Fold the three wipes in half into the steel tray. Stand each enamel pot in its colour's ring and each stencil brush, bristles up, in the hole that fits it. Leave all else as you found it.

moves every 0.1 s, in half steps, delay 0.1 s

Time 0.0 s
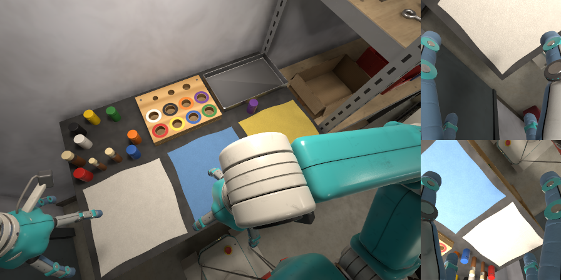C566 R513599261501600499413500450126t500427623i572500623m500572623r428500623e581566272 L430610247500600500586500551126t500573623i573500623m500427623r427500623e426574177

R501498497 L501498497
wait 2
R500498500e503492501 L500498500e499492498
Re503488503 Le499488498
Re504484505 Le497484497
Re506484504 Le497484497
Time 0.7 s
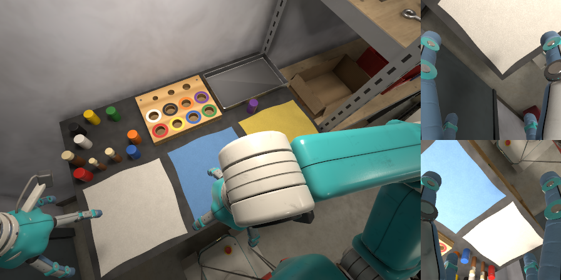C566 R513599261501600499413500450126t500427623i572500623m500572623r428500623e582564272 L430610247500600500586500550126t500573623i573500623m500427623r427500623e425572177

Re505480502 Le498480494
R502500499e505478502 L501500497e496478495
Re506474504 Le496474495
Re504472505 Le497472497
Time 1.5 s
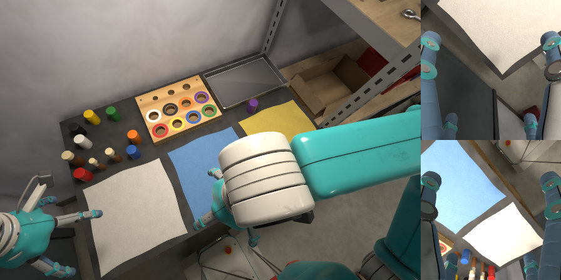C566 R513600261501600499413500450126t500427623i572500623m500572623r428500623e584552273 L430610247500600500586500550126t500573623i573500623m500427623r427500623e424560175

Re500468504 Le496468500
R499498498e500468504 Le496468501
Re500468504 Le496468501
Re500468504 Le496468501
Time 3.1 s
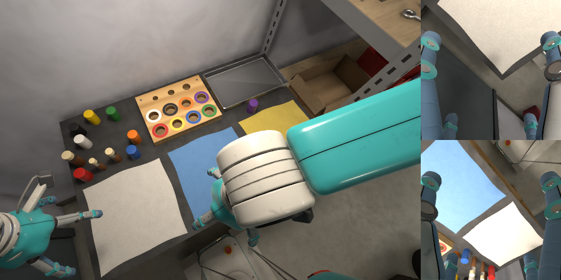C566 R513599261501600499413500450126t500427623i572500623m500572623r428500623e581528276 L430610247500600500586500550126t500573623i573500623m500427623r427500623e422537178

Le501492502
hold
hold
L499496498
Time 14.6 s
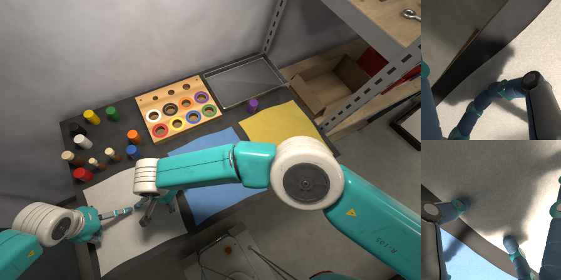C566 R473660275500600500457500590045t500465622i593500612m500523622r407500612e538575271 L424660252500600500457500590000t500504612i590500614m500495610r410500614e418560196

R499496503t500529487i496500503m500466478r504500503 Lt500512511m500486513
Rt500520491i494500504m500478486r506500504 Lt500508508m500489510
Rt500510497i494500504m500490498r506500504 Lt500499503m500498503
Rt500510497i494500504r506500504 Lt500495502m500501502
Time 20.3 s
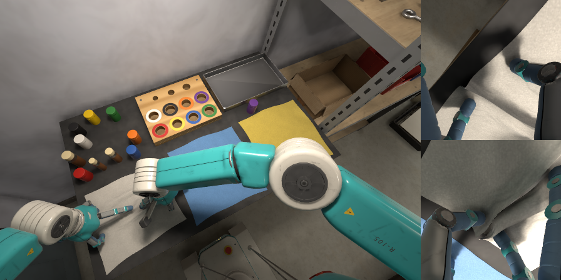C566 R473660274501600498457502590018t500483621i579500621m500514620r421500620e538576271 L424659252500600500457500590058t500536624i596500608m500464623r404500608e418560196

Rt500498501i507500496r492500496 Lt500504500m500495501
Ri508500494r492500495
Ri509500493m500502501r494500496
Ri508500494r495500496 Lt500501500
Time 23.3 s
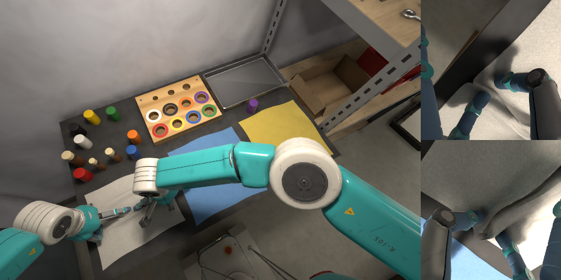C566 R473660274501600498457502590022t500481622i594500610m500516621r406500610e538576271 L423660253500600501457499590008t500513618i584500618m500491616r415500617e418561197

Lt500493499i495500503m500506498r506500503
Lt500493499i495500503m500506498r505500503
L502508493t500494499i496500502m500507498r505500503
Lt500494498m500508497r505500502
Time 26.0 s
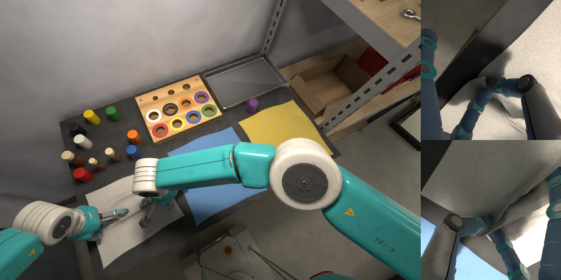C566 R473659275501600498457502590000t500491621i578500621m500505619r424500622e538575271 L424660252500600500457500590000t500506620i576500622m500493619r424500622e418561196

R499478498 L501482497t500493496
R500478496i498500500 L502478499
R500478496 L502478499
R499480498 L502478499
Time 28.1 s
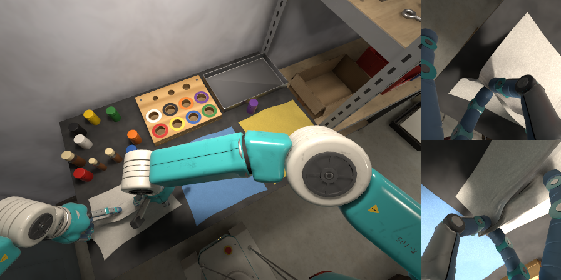C566 R472643275500600500457500590000t500491621i575500622m500504619r424500622e540564271 L424643252500600500457500590000t500506620i576500622m500494619r424500622e418552191

R501452497 L503450497
R501452497503500501500 L505450496503500501500
R503450497505500502500 L504448494505500502500
R505448492506500504500 L505446490506500504500
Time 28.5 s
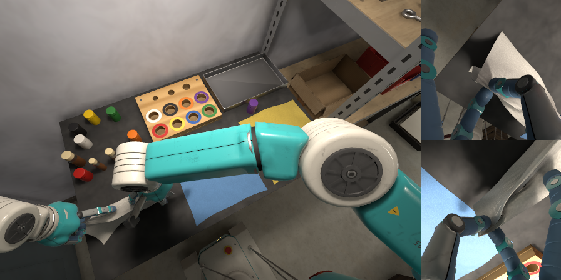C566 R472633274499600502457498590000t500491621i575500622m500504619r424500622e542558270 L425633252499600502457498590000t500506620i576500622m500494619r424500622e419547186

R510448488508500504500e514452493 L508448486508500504500e507466472
R511450485508500504500 L511450485508500505500
R513454482508500504500 L513454482508500505500
R516462479508500504500 L514462480508500504500
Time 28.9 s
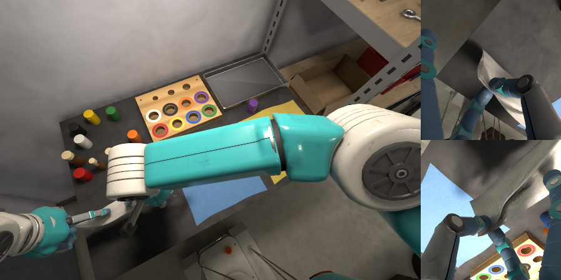C566 R474623272496600508457491590000t500491621i575500622m500504619r424500622e546548269 L427622249496600508457491590000t500506620i576500622m500494619r424500622e420540179

R519468476510500505500 L517468477508500504500
R523474470508500505500 L521474471508500504500
R528476466508500504500 L525476465508500504500
R528480466507500502500e516460481 L527480464508500504500e495492459
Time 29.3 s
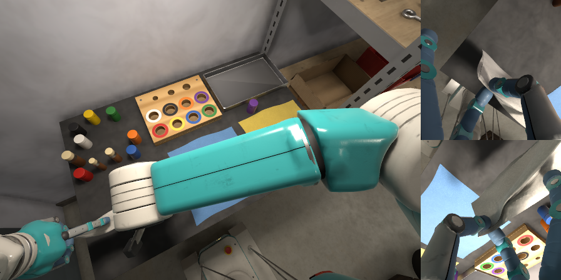C566 R479617266493599515457484589000t500491621i575500622m500504619r424500622e550539266 L431617243493599514457484589000t500506620i576500622m500494619r424500622e420536171

R524484467505500502500e514464480 L524486467506500504500e489504464
R520490473505500502500 L520490473505500502500
R515494482 L515494482
R509496490 L509496490
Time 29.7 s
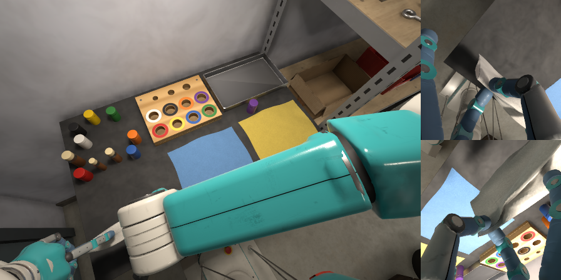C566 R483615260492598518458480588000t500491621i575500622m500504619r424500622e553533263 L435615238491598518458480588000t500506620i576500622m500494619r424500622e418536165

hold
hold
hold
hold
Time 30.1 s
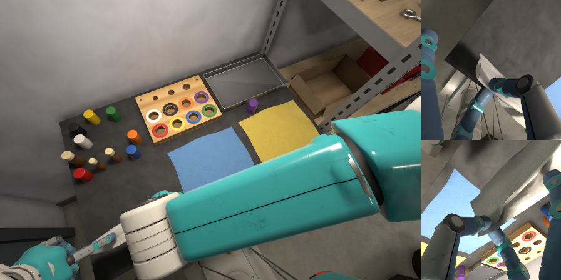C566 R483615260492598518458480588000t500491621i575500622m500504619r424500622e553533263 L436615238491598518458480588000t500506620i576500622m500494619r424500622e418536164

hold
hold
hold
R501498497501500502500
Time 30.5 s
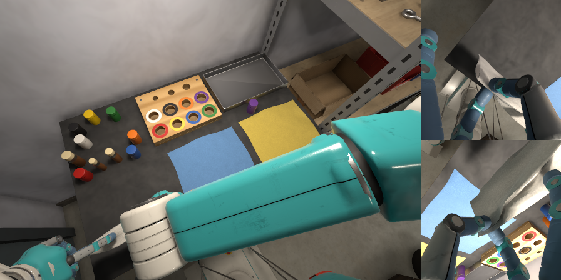C566 R483615260492598518458480588000t500491621i575500622m500504619r424500622e553533263 L436615238491598518458480588000t500506620i576500622m500494619r424500622e418536164

hold
hold
hold
hold
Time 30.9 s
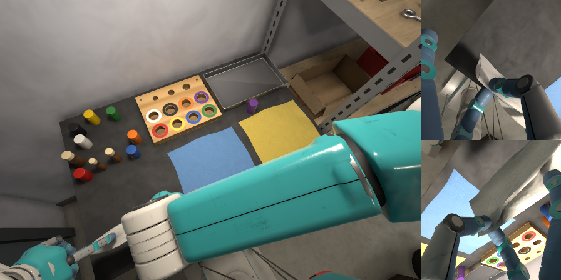C566 R483615260491598518458480588000t500491621i575500622m500504619r424500622e553532263 L436615238491598518458480588000t500506620i576500622m500494619r424500622e418536164

hold
hold
hold
hold
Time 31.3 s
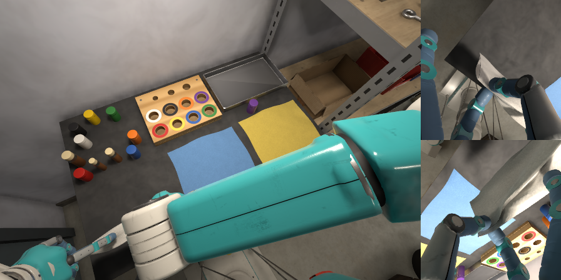C566 R483615260491598518458480588000t500491621i575500622m500504619r424500622e553532263 L436615238491598518458480588000t500506620i576500622m500494619r424500622e418536164

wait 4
Rr502500501
hold
Rr507500503
Rr507500503
Rr507500503
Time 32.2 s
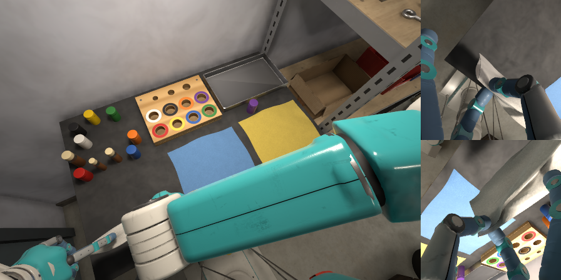C566 R483615260491598518458480588000t500491621i575500622m500504619r429500624e553532263 L436615238491598518458480588000t500506620i576500622m500494619r424500622e418536164

Rr507500502
Rr507500502
Rr508500502
Rr508500502
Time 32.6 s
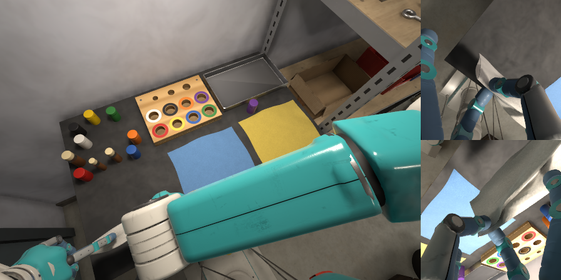C566 R483615260491598518458480588000t500491621i575500622m500504619r437500627e553532263 L436615238491598518458480588000t500506620i576500622m500494619r424500622e418536164

Rr508500502
Rr508500501
Rr508500501
Rr508500501
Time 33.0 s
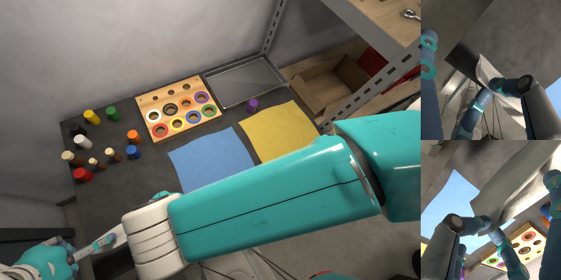C566 R483615260491598518458480588000t500491621i575500622m500504619r447500628e553532263 L436615238491598518458480588000t500506620i576500622m500494619r424500622e418536164

Rr508500501 Li497500501
Rr508500500 Li492500503
Rr508500500 Li492500503
Rr508500500 Li491500503
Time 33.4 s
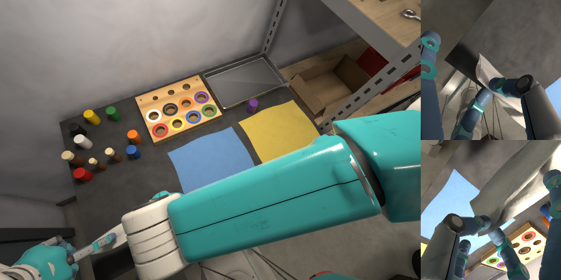C566 R483615260491598518458480588000t500491621i575500622m500504619r457500629e553532263 L436615238491598518458480588000t500506620i569500624m500494619r424500622e418536164

Rr508500500 Li491500503
Rr508500500 Li491500502
Li491500502
Rr504500499 Li491500502
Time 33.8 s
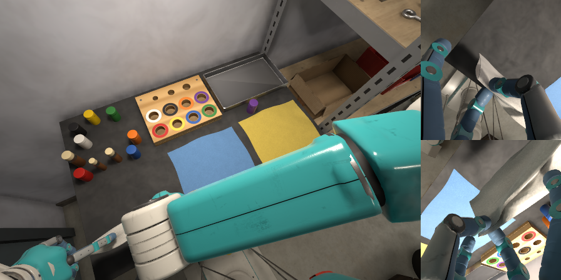C566 R483615260491598518458480588000t500491621i575500622m500505620r464500629e553532263 L436615238491598518458480588000t500506620i560500627m500494619r424500622e418536164

Li491500501
Rr502500499 Li491500501
Rr503500499 Li491500501
Li491500501
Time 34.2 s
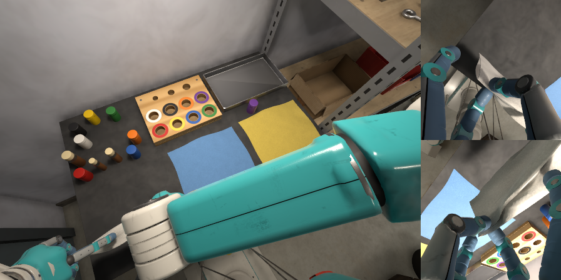C566 R483615260491598518458480588000t500491621i575500622m500505620r468500628e553532263 L436615238491598518458480588000t500506620i549500628m500494619r424500622e418536164

Rr503500499 Li491500500
Li491500500 B500500496
Rr502500499 Li491500500 B500500488
Rr502500499 Li491500499 B500500478
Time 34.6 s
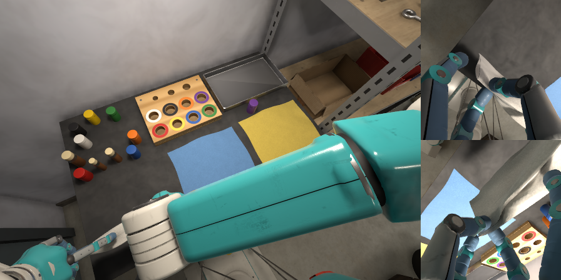C566 R484615261491598518459480589000t500491621i575500622m500505620r470500627e554532263 L436615239492598518459480589000t500506620i540500629m500494619r424500622e418536166

Rr502500499 Li492500499 B500499469
R502498499r502500499 Lt500492496i494500499 B500498462
R501498502r502500499 Li495500499 B500497455
Rr502500499 L501498502i496500499 B500496449
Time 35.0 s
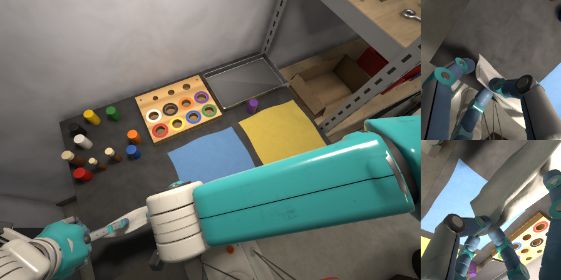C566 R492615266493598519469479593000t500491621i575500622m500505620r472500626e562532261 L442615250494598519468480593000t500506620i532500628m500493619r424500622e416536179

Rr502500499 L501498502i497500499 B500495442
R502498499r502500499 Li497500499 B500493437
R502498499500502500500r502500499 B500491432
Rr502500499 Li497500499 B500489428
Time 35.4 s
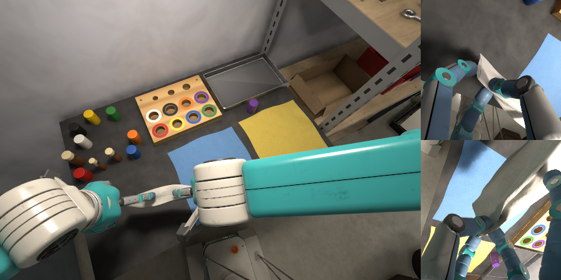C566 R508615274497598520487479597000t500491621i575500622m500505620r474500625e576532256 L456615268497598520487480597000t500506620i529500626m500493619r424500622e417536204

Rr502500499 L502498499i498500499 B500486425
Rr502500499 L502498499502502499500i498500499 B501484422
R502498499 Li498500499 B502482420
R503498501 L501498502i498500499 B503479421
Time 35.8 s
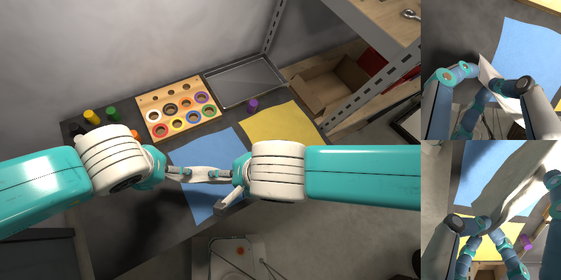C566 R529615280502598520510479597000t500491621i575500622m500505620r476500624e591532247 L477615285503598520510479597000t500506620i526500625m500493619r424500622e424536232

Li498500499 B503477421
Li498500499 B504474425
Li498500499 B504472430
Li498500499 B504469439
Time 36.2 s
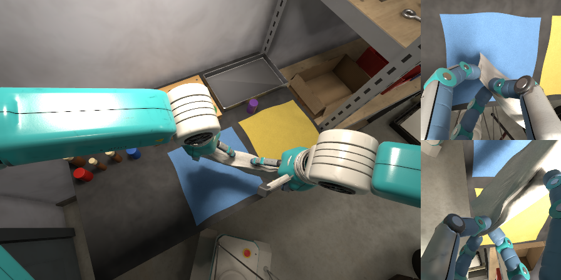C566 R554615282507598519535479591000t500491621i575500622m500505620r477500623e605532233 L505615301508598519535479591000t500506620i524500624m500493619r424500622e440536263

B503467444
B503465447
B502462453
B502461460
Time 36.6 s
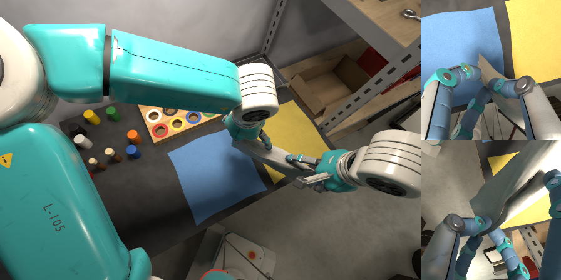C566 R573615280510598518552480583000t500491621i575500622m500505620r477500623e612532223 L528615308511598517552480583000t500506620i523500624m500493619r424500622e456536283

B501459463
L499496498 B501457473
B500455479
B500454485
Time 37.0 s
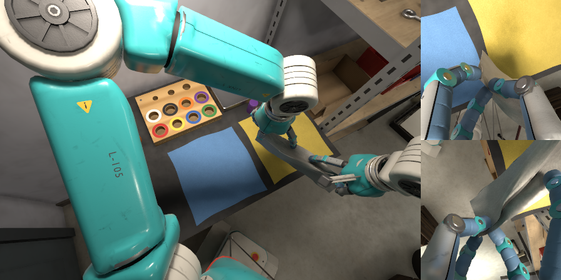C566 R584615277512598516562480576000t500491621i575500622m500505620r477500623e616532216 L542615311513598516561480576000t500506620i523500624m500493619r424500622e468536294

B499453491
R497496499
L497498497500498500500 B505452501
B519452500
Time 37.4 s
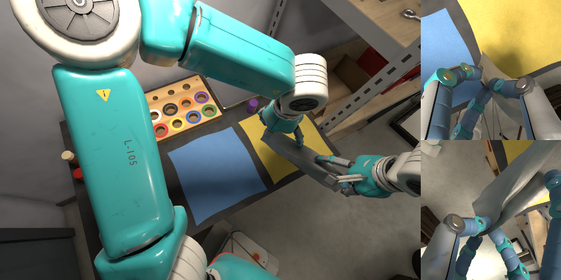C566 R587614276514598516564479574000t500491621i575500622m500505620r477500623e618532214 L547614311514598515564479574000t500506620i523500624m500493619r424500622e474536299

B534453514
R505504509498498501500 B543455520
L498500505 B543456521
B536456522
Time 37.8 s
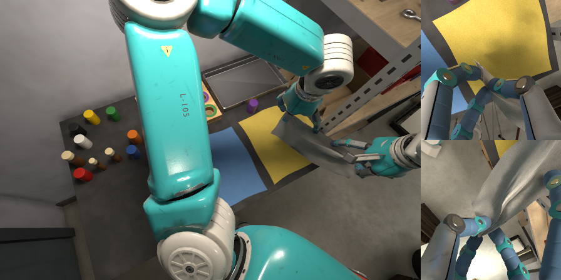C566 R600615291513598515565480573000t500491621i575500622m500505620r477500623e630532227 L561615327514598515565480573000t500506620i523500624m500493619r424500622e486536314

B523456523
B509456525
B501456531
B500458526
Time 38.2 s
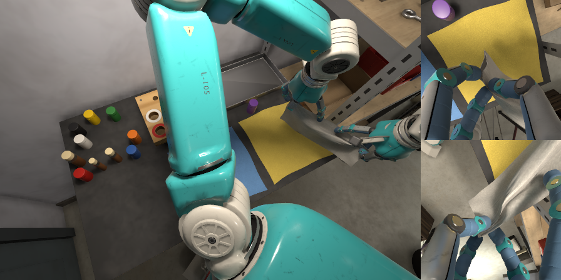C566 R599615298512598516561480577000t500491621i575500622m500505620r477500623e632532236 L558615331513598516561480577000t500506620i523500624m500493619r424500622e484536314

B501460520
R508502505 B503461540
L496498501 B505461558
B506463570
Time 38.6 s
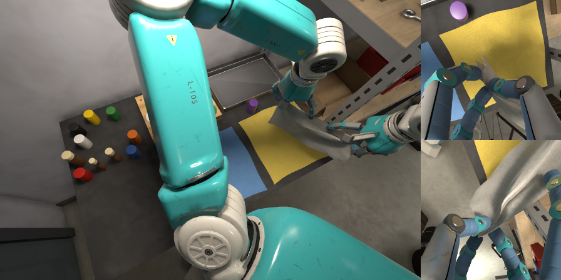C566 R596615302511598517556480580000t500491621i575500622m500505620r477500623e632533242 L553615332512598516556480580000t500506620i523500624m500493619r424500622e480536312

R497496497 L497496497 B506465582
B507467588
B508469592
L499498498 B510472598
